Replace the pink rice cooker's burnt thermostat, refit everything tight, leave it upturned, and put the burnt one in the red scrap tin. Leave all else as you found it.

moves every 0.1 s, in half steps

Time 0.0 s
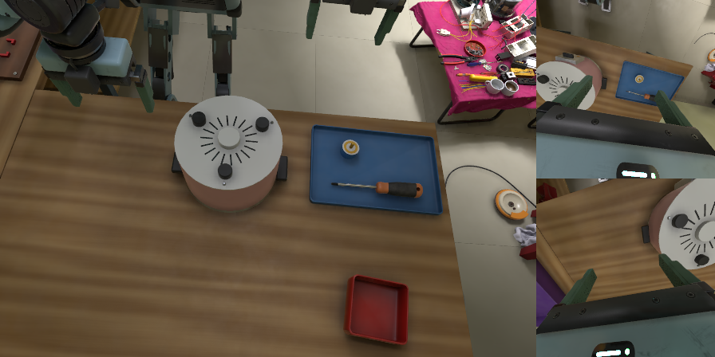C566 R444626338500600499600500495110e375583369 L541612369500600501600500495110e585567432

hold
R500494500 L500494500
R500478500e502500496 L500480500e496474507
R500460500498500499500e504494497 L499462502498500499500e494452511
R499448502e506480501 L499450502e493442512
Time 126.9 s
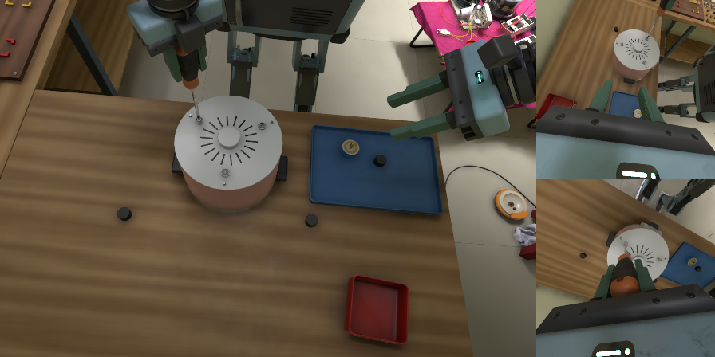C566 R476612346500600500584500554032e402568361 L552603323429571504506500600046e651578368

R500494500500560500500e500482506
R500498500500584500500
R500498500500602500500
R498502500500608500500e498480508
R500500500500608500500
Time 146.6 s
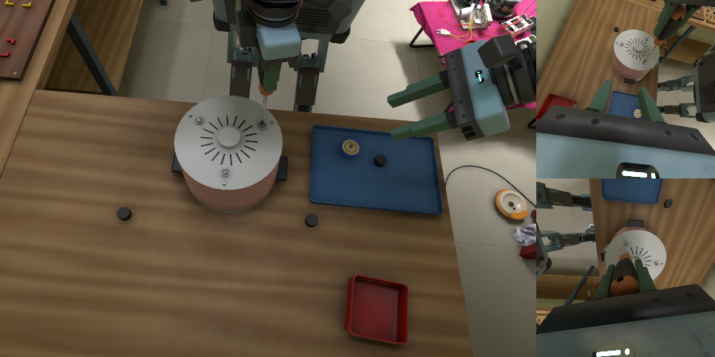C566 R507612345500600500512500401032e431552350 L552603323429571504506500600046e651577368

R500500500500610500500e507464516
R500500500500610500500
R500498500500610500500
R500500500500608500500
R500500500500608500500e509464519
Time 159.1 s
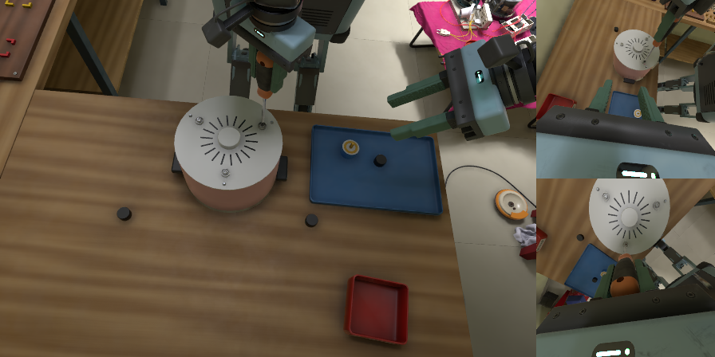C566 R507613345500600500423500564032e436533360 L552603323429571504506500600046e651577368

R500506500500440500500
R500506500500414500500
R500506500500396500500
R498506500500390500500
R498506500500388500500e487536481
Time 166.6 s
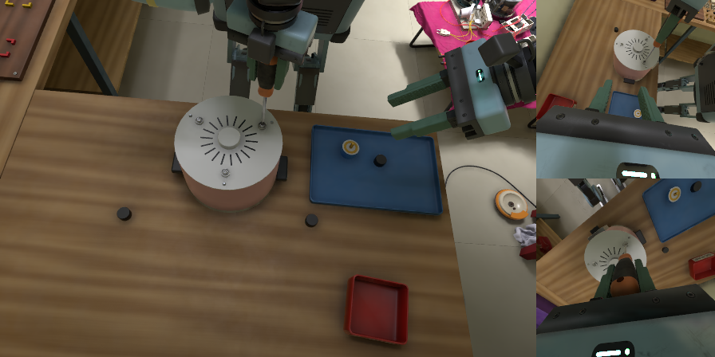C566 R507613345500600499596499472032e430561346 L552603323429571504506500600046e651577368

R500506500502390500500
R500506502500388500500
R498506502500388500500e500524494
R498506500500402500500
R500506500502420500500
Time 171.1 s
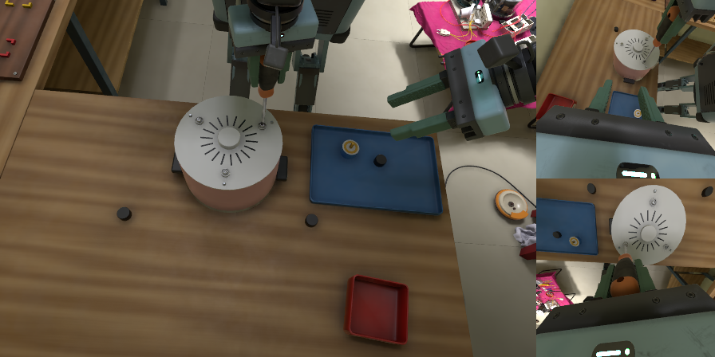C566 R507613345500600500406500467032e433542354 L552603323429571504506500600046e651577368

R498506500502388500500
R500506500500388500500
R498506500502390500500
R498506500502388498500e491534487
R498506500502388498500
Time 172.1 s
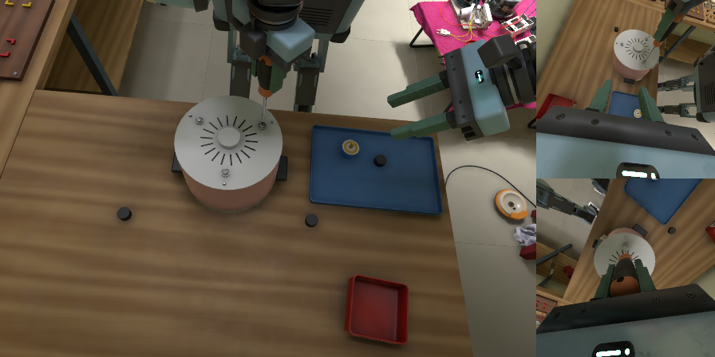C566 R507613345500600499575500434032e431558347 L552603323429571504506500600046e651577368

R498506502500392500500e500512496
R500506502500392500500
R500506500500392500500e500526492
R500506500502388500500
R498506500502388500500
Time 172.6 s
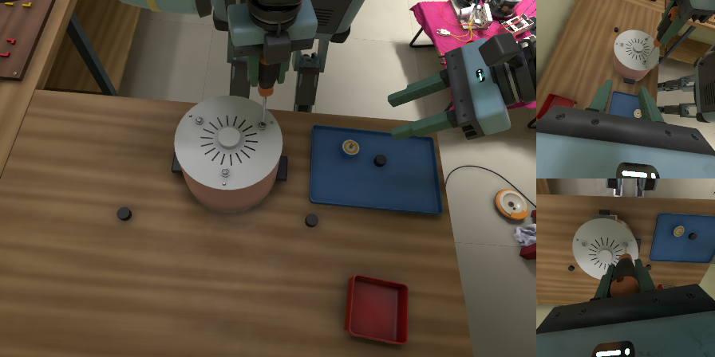C566 R507613345500600499595500530032e431564346 L552603323429571504506500600046e651577368

R498506500500390500500e502522494
R500506500500388500500
R500506500500400500500
R500506500500418500500
R498506500500448500500
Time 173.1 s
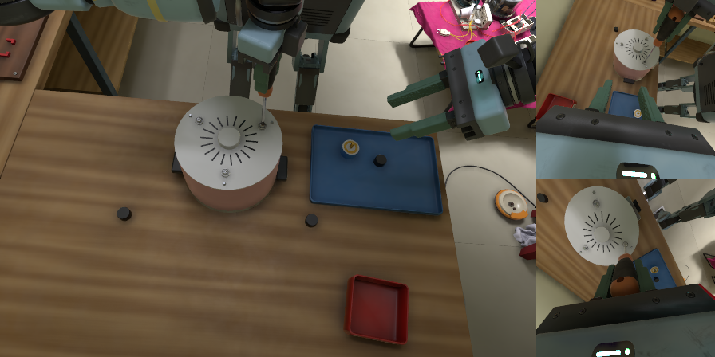C566 R507613345500600499538500592032e431569344 L552603323429571504506500600046e651577368

R498506500500478500500
hold
hold
R500490500
R500478500
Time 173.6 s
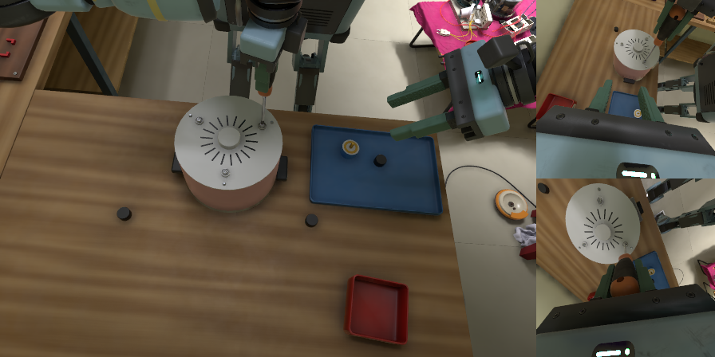C566 R507612345500600500533500594032e431570344 L552603323429571504506500600046e651577368

R500472498502506498500e498476506
R500476496502516496500e492482506
R502486492504536492500e486498505
R503498486505556486500e476504507
R505502482509570481500
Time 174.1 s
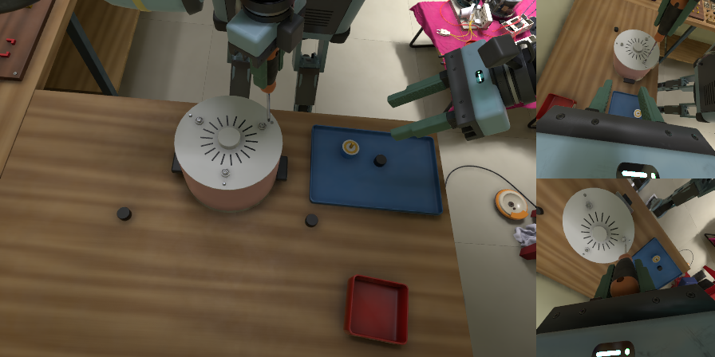C566 R508608342509600501562493578032e428567345 L552603323429571504506500600046e651577368

R505502482509576481500
R505502480511580481500
R505502480511580481500
R505502480517578481500e467504514
R505502480523576481500
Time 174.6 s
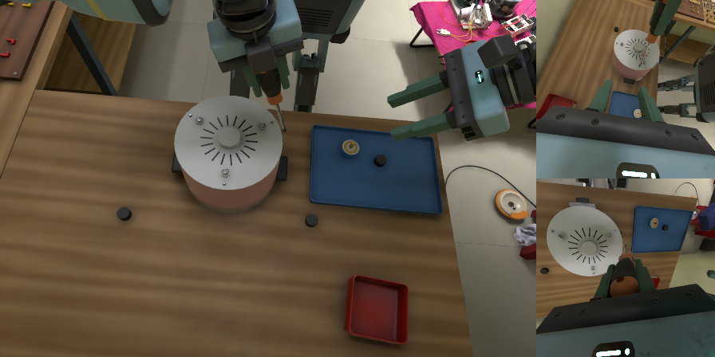C566 R509608337528596500595472513032e420570348 L552603323429571504506500600046e651577368

R503500480525576480500
R503500480527576478500
R505500480529576478500
R505500480531574480500
R505500480533572480500e477508513
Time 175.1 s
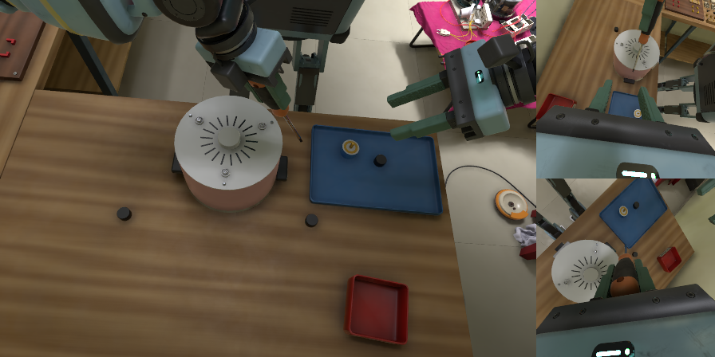C566 R510609331547589498570462440032e413574352 L552603323429571504506500600046e651577368

R505500480539570480500e477508513 L498500500
R503500482543568479500 L484502501
R503500480545566479500 L464504502
R503498480543562479500 L434504504
R503500482539558480500 L410506505
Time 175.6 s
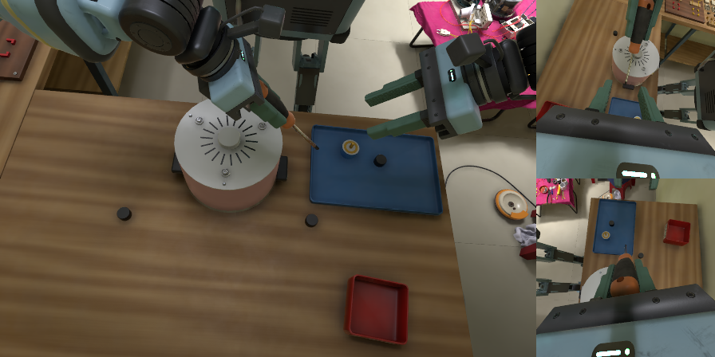C566 R511609326562578498513487402032e407577355 L542604323429571504506500600046e647577362

R501500486529544484500 L398508506e442482439
R499500490519528491500 L400510506e440480444
R500498496510514495500 L422514505e449484457
R502500500 L444522503
L458528501
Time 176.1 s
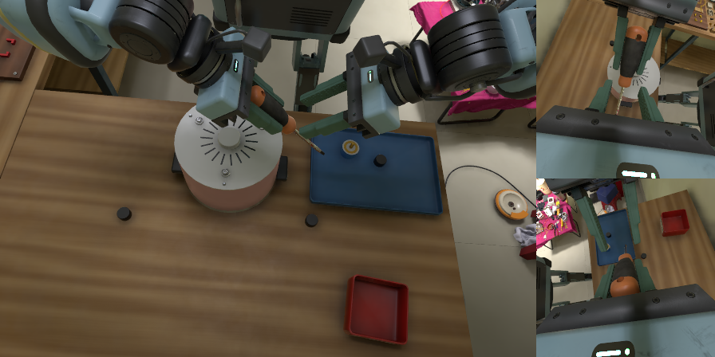C566 R512609324567574495493500400032e405579356 L520608325430571504506500600046e632573349

L464532500
L470530502
L476524501500500500466
L488514501
R500500500
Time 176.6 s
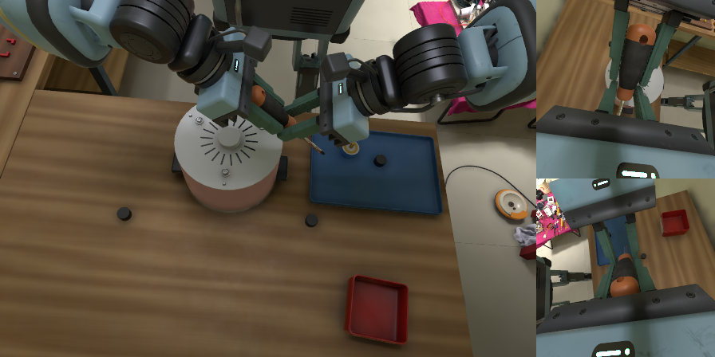C566 R512609324567574495494499400032e405579356 L514615325429571504506500600027e627575344

hold
hold
hold
R498500498500500500526
hold
R500500500
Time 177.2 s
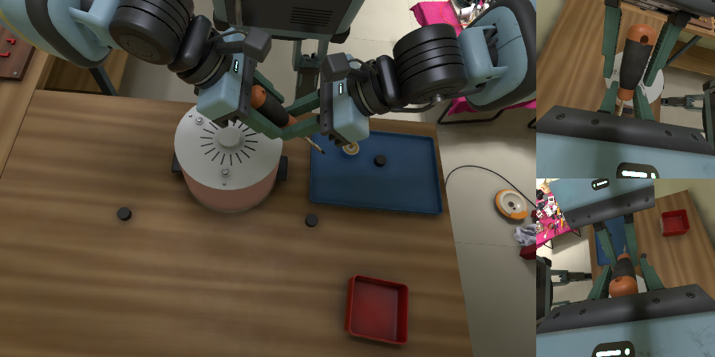C566 R512609324567574496494500400055e405579356 L514615325430571504506500600026e627575344

hold
R494494502
R484482503
R468464502
R450444503
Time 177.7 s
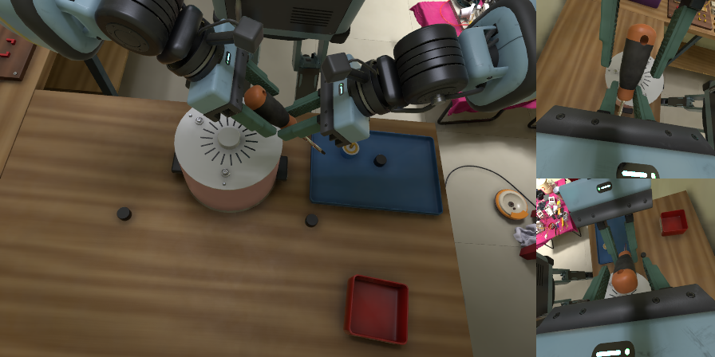C566 R508604324567574495494499400058e403578358 L514615325430571504506500600026e627575345

R444442505498498502506 L502502500498502500500
R454458507494492504500e476480526 L506506500494508498500
R470486508487480509500 L516512501486518495500
R485516509477464517500 L526520502476530493500
R491538513467452524500 L534528502471538492500
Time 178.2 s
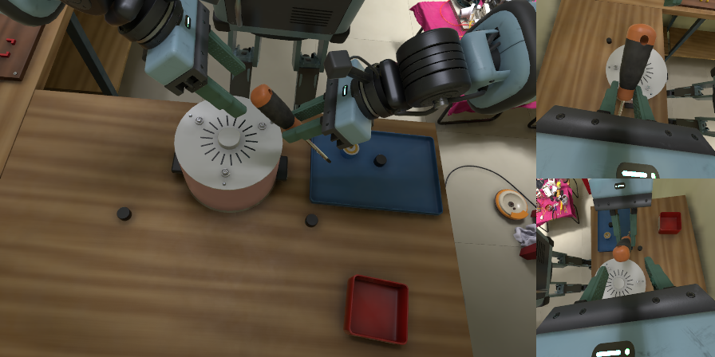C566 R497597326562579497510489401064e398574363 L517617325432573506520511597026e628577345

R493548514464444528500 L536530500469540490500
R493552514464438530500 L536530500467542490500e515504509
R491552515466434530500 L536532502465542490500
R491550517470434528500e521500483 L538532502465542488500
R491550517474432528500e521500483 L538530502467542488500
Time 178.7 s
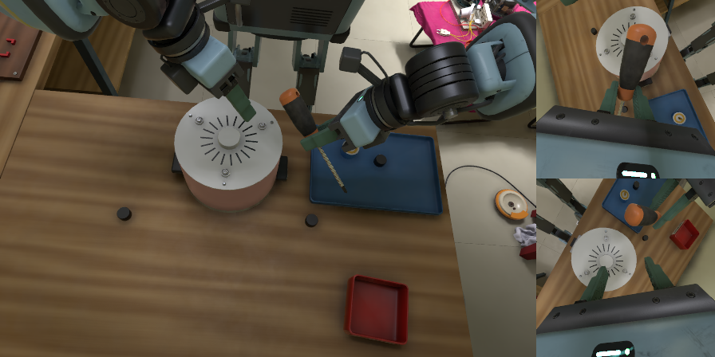C566 R495611330539592499567471432064e403575358 L528626325443582506557535574026e632579348

R491550515478430527500e525500480 L536530502469542490500
R491550515482430527500 L538532500469544490500
R491550515484428529500 L538530500471546490500
R491548515490426529500 L536528502473546490500
R491550515494430526500 L536530502477548489500
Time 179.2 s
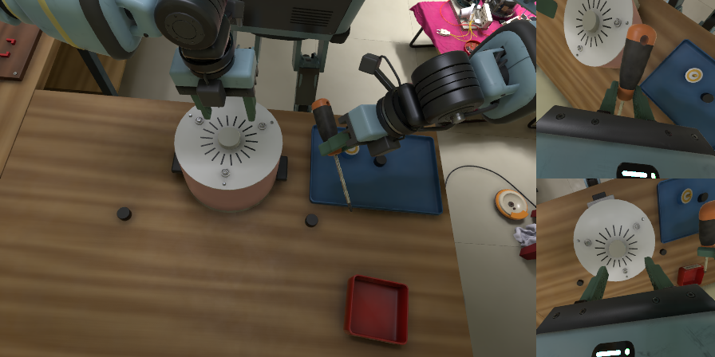C566 R492625335513599501599487497064e411577352 L538634326453588505584544532026e636582351

R493554512493440522500e527510482 L538532502479550487500
R494552508495458514500e519510489 L538530502479550487500
R496542504498480508500 L536530502479548489500
R498528502500494502500 L536530502477548489500
L538530502479550489500e511500509
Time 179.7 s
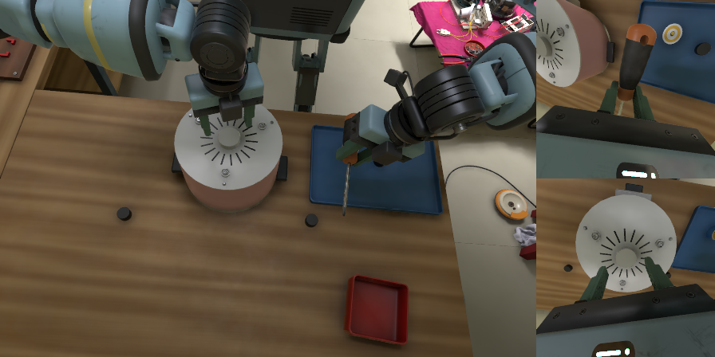C566 R491637337500600500595500530064e415581349 L548643326465594505592535480026e638585353

R500502500500500500500 L538528500479550489500
L538528498479550489500
L538530502483550489500
L536530502487552489500
L536530502489552489500
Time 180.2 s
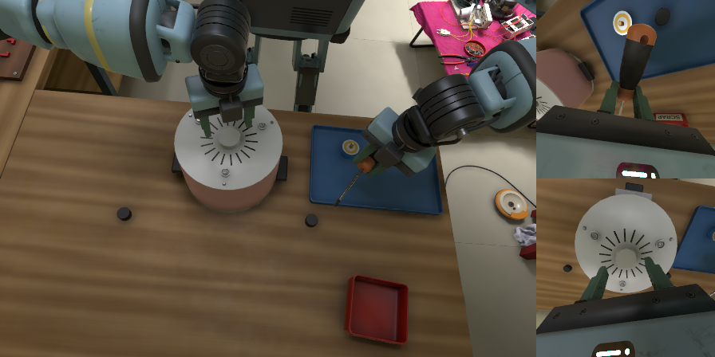C566 R491637337500600500595500530064e415581349 L559651326477597504573520434026e641586356

L538530502491552487500e504500504
L538528502491552487500e504498504
L538526502493552488500e502502504
L538528502493554488500e504504506
L538530500491554489500e504504506
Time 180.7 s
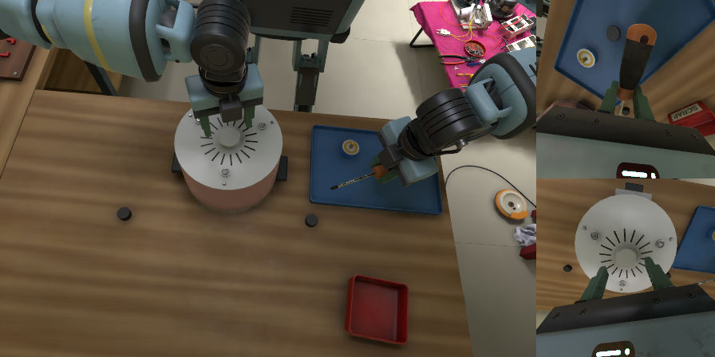C566 R491637337500600500595500530064e415581349 L569660327490599505532508406026e643587357

L536530500491552489500
L536530500493550488500
L528538500495540490500
L518556499496524494500
L508560500498512498500
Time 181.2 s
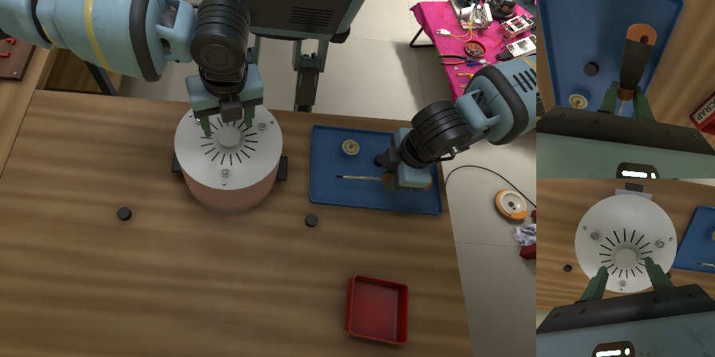C566 R491637337500600500595500530064e415581349 L578671327500600501493501400026e644591358

L502550500
L500534500
L500524500
L500516500e496500494
hold
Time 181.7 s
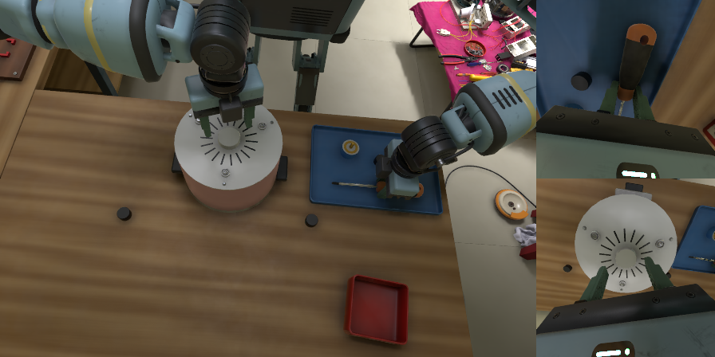C566 R491637337500600500595500530064e415581349 L578680327500600501491501400026e642594357

hold
hold
L500502500
L500504500
hold
hold
hold
L500500500
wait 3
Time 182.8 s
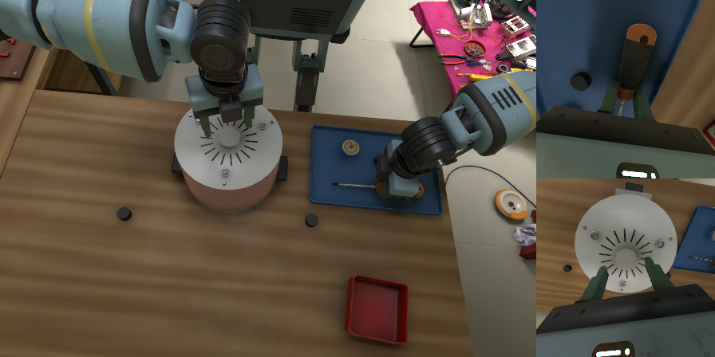C566 R491637337500600500595500530064e415581349 L578680327500600501492501400026e642594357

L500500500500500500520
hold
hold
hold
R500504500 L500498500
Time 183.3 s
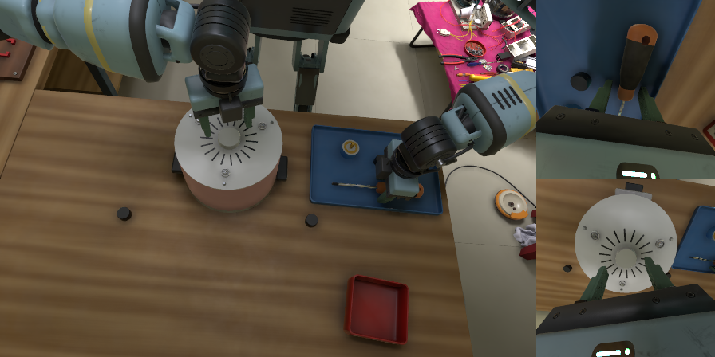C566 R491637337500600500595500530064e415581349 L578680327500600501492501400046e642594357

R500512500 L500488500
R500524500 L498474500
R502536500 L498454500
R500540500 L500446500
R500532500 L500458500
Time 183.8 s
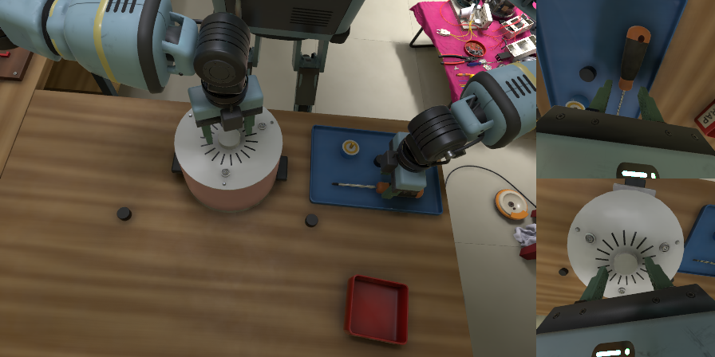C566 R491645337500600500595500530064e416585349 L578671327500600501492501400046e644591358

R500522500 L500474502
L500488500
hold
R500500500
R500500500500500500468
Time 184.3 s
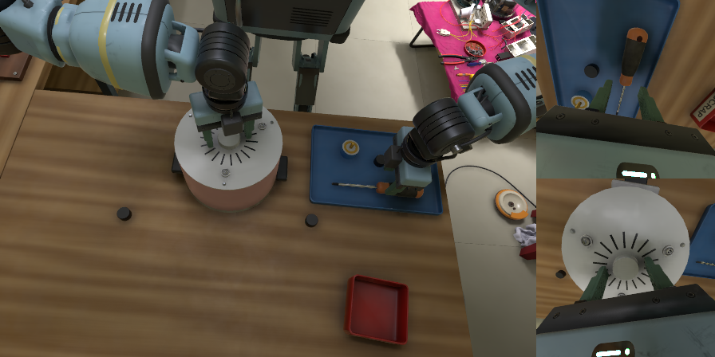C566 R491647337500600500595500530064e416587349 L578668327500600501492501400046e644589359

hold
hold
hold
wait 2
R500498500
R500496500
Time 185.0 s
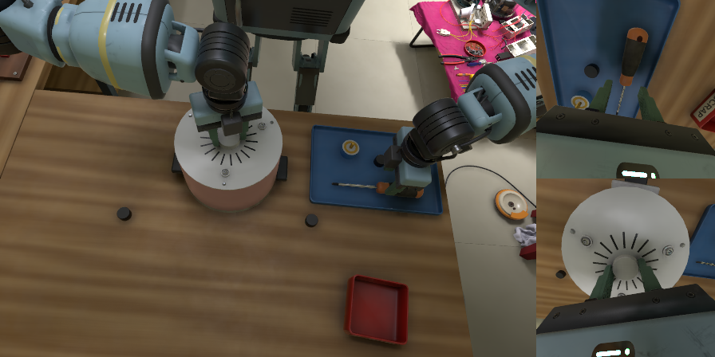C566 R491647337500600500595500530043e416587349 L578668327500600501492501400046e644589359

R500492500
R500490500
R500488500
R500488500
R500492500
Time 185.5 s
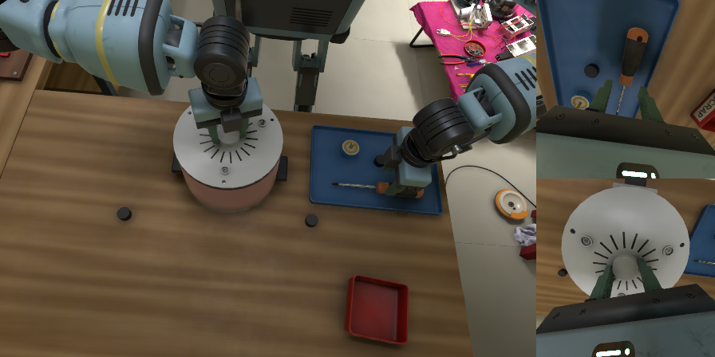C566 R491645337500600500595500530043e416585349 L578668327500600501492501400046e644589359

hold
hold
R500484500
R496468500
R482464501500502500500
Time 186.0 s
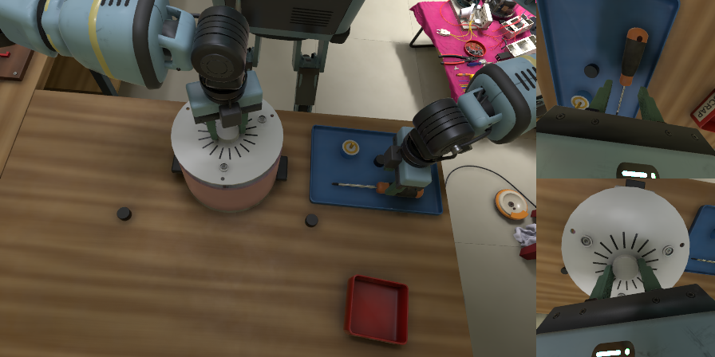C566 R490640337500600500595500530043e415584349 L578668327500600501492501400046e644589358

R462470502500506500500
R434480502500510500500
R410492501500512500500e423492557
R394500504500514500500e416496571
R390500505500516500500e417504581
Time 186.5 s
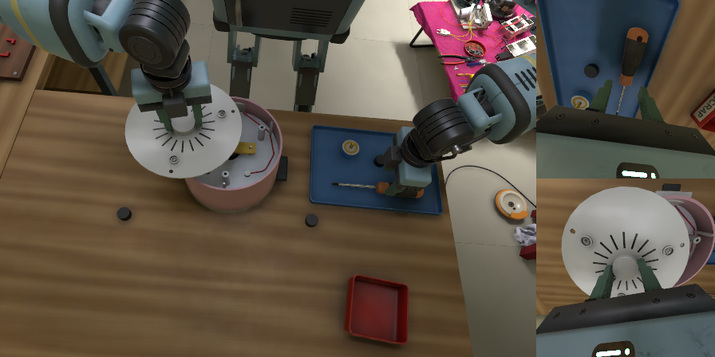C566 R468637337501600500598499519043e398581362 L578668327500600501492501400046e644590359

R390500503500516500500e427506585
R392498503500514502500e435502586
R390500505500514502500e441506590
R390500505500516500500e451506589
R392502503500516500500e461504585
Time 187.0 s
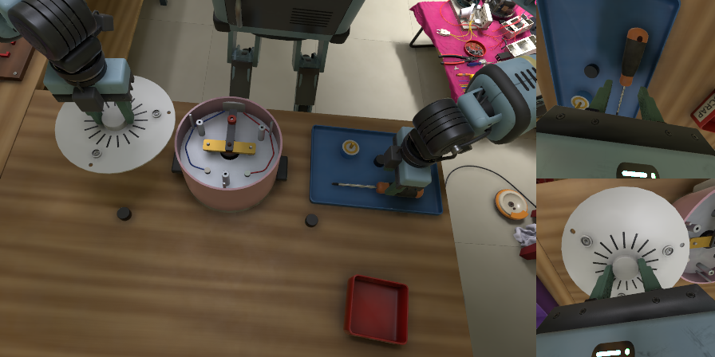C566 R438637339501600500600499504043e380583387 L578668327500600501492501400046e644590358

R398506502500514502500
R412520503500512502500
R428536502500510500500
R446556501500508500500
R464574500
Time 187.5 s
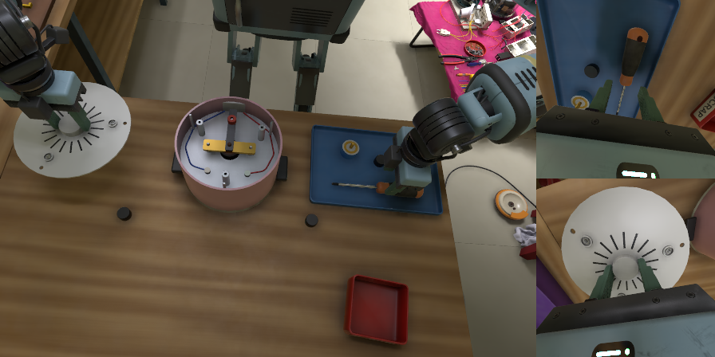C566 R417647339501600500600499495043e375586403 L578668327500600501492501400046e644589359

R482590499
R494600500
R500602500500502500500
R500596500e509518475
R500572500
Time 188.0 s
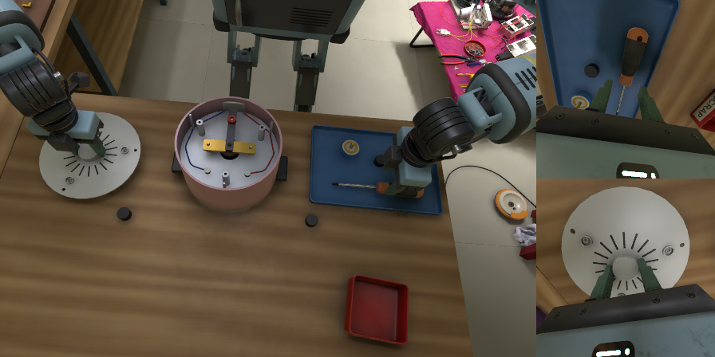C566 R416674339500600500600500494043e376592400 L578668327500600501492501400046e644589359

R500546500
R502532502
R500520500
R500510500
hold
hold
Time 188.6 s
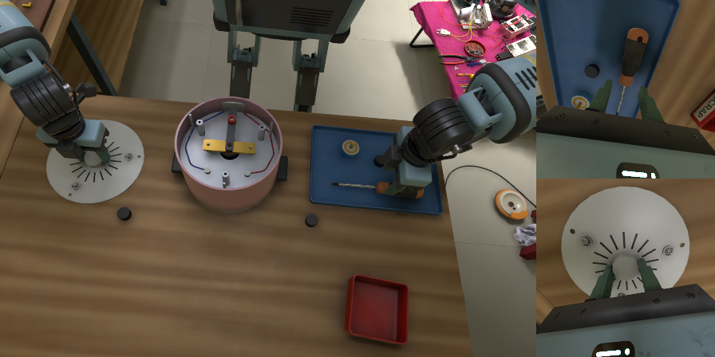C566 R416680339500600500600500494043e377594398 L578668327500600501492501400046e644589359

R502504500
R502502500500500500521
hold
hold
hold
R500496500 L500498500
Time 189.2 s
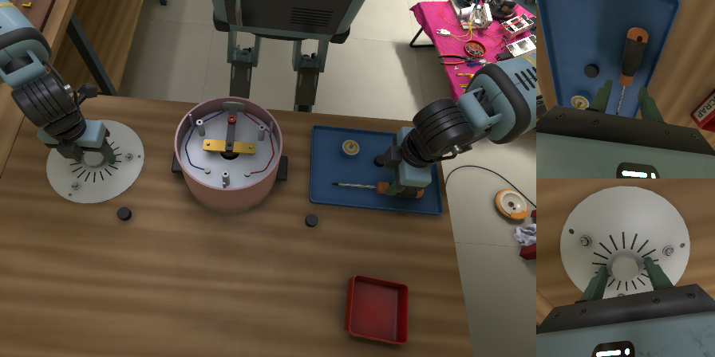C566 R416680339500600500600500494064e377594398 L578668327500600501492501400046e644589358

R500484500 L500486500
R498468500500502500460 L500468500
R498446500504520500460 L500442502
R500428502510542497460 L498422502e504462506
R502420502516562495460 L488420503500496500500
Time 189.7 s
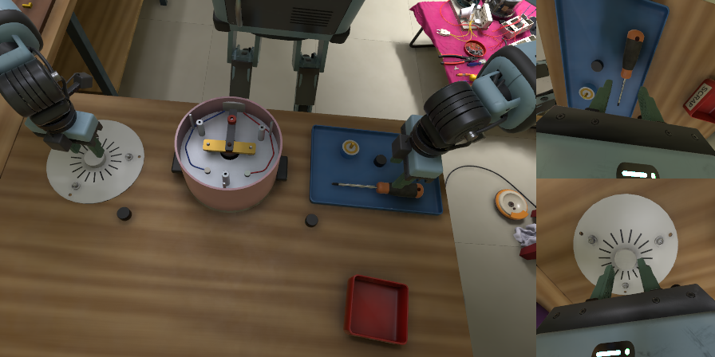C566 R416669339501600503598499478034e376591400 L578656327500600501492501400046e645584360

R502420504520578495466 L476426505500490500490
R502422504522586495500 L459444511500484500500
R504422504522588497500 L443460517500478500500
R510428503524586499500e502480492 L429480520500472500500
R518438501524586499500 L417492521500468500500e435482446
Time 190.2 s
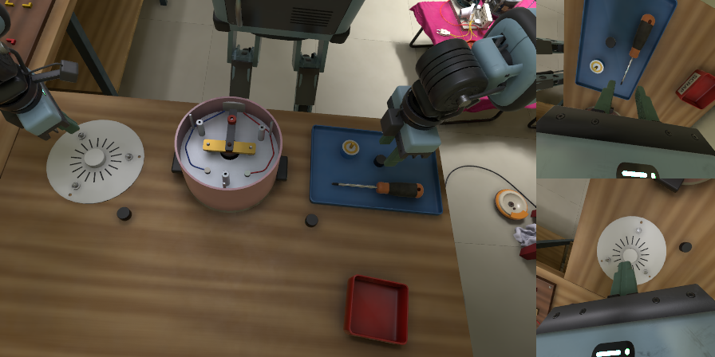C566 R417647341514598517553507415000e376587400 L565642331500600500509500400036e638578353

R530450498526586500500 L409498526502464500500
R540462498530584504500 L409498526500464500500
R554476499533582508500 L409502526500464500500
R566488498535582510500 L409502526500464502500
R572498498539580510500 L409500526500464502500e416492463
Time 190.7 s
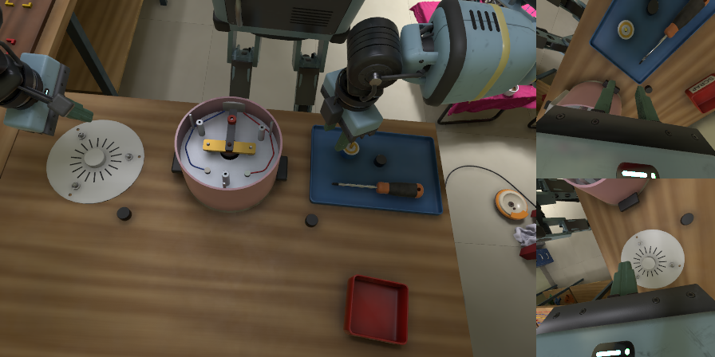C566 R430638340527592528476534409000e378585392 L540642338501600500542500409036e616576339

R576500495541580512500 L409498526500464502500
R576502495541578514500 L409500526500464500500
R576504495543578515500e521496457 L409502526500464500500
R576502495545576517500 L409500526500464502500e405496486
R576500495545572519500 L411498525500464502500
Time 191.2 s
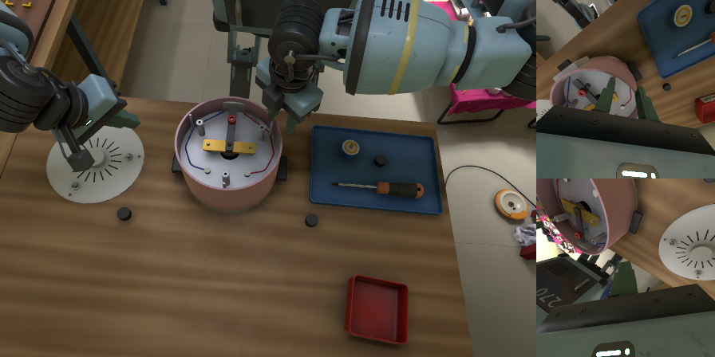C566 R451639339540583539421553469000e384584379 L515642345501600500570500429036e590575332

R576500495549570523500 L411498525500464502500
R576502495554568525500 L415502525500466500500
R576502495554568525500 L431504520500472500500
R576502495554566525500 L449506515500480502500
R574500496551562523500 L470514508500490502500
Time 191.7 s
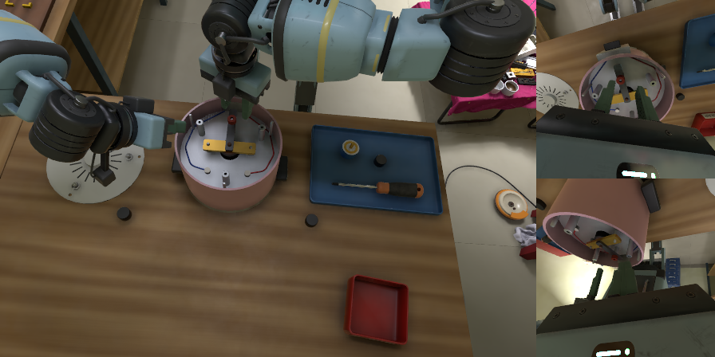C566 R472639337551572548416528547000e394585367 L494643351501600500588500452036e568576332

R568500494549558521500e528494470 L488520503500496502500
R550500495537544516500 L498514500
R530500496523528511500 L500504500500500500500
R514500499 L500500500
R504500500502504500500
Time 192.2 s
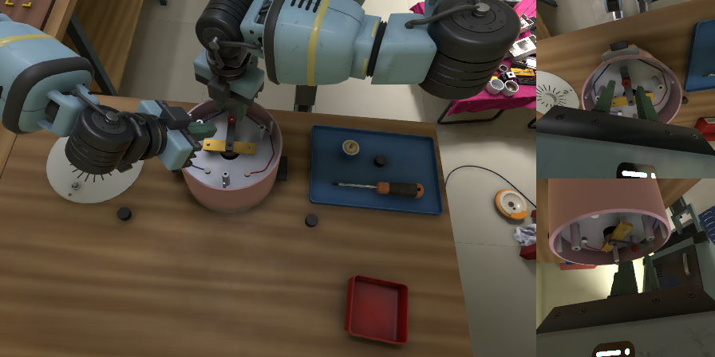C566 R484639336559564549437500577000e399584361 L492646351500600500588500453036e566578333

hold
R498500500500500500500
R500502500 L500502500
R502516502 L502514500
R504532506 L502526498e498508500
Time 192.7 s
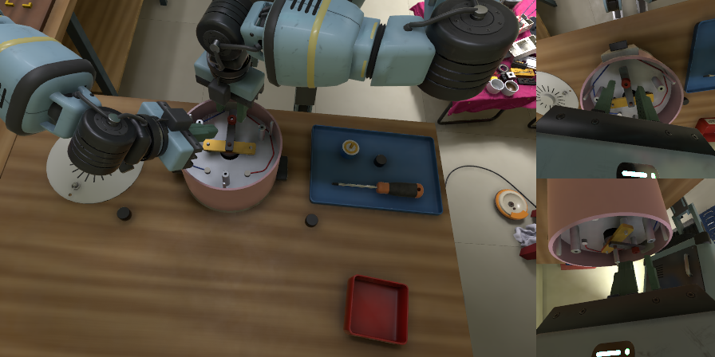C566 R484641337559564548437500578000e399584361 L493648351500600501588500453036e566578332

R506548508 L500532498
R506556506 L500530500
R504550504 L500520500
R502538504
R500530502 L500500500
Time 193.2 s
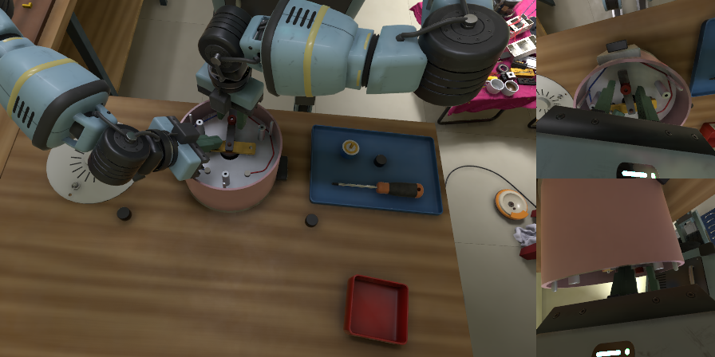C566 R486653338560564548437500578000e400591360 L493653351500600500588500453036e566581332

R500526500
R498528502 L500500500500500500464
R496528502
hold
hold
L498496496
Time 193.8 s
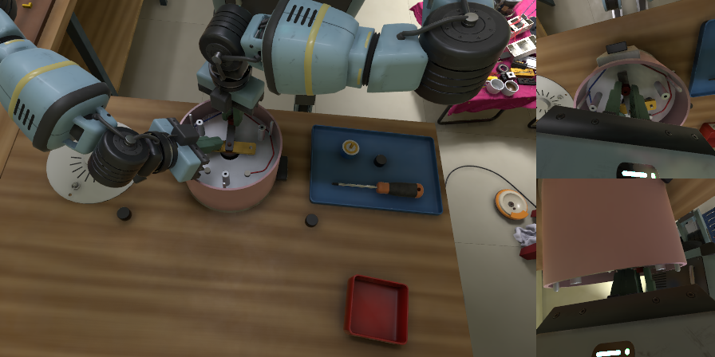C566 R486653337561563549437501578000e401592360 L493653351500600500588500453016e566581332

L498490496
L498484496
L498474496
L500470498
L500468498
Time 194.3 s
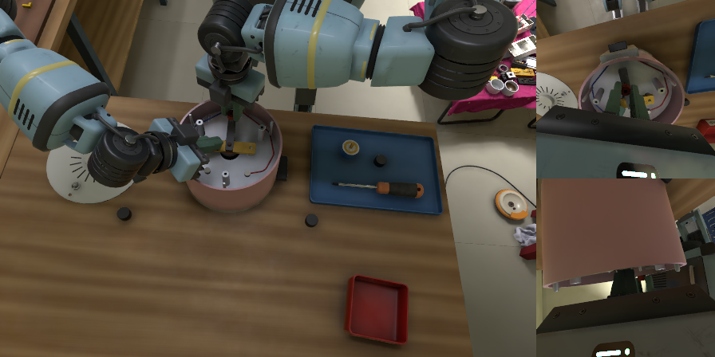C566 R486653338561563549437501578000e401592360 L493647351500600500588500453016e566579333

L500466498
L500468498
L500478498
hold
L498498498
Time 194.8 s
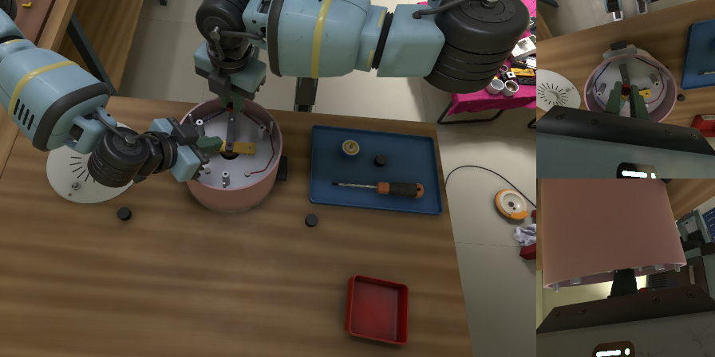C566 R486653338561562549437501578000e401592360 L493641351500600500588500453016e567575333

hold
hold
hold
L500502496
L500502494
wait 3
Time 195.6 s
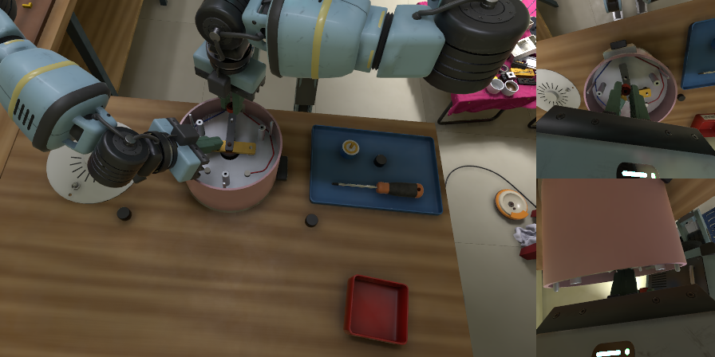C566 R486653338561563549437501578000e401592360 L493641351500600500588500453016e567575333

R494510500 L511500487
R490490499 L526500474e530492496
R490458495 L552500459
R489430491 L571500448
R492436492 L582500439
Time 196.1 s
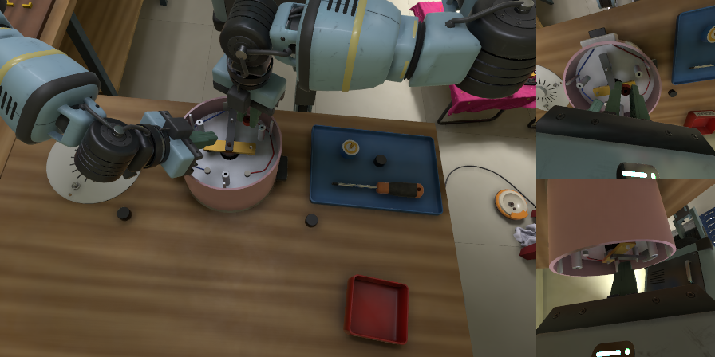C566 R484645336560564548437500578000e399587361 L503641342500600500588500453016e579575331

R494454494 L586502435
R496478496 L588502433e587498509
L586502435
R500500500 L586500435
L588502435
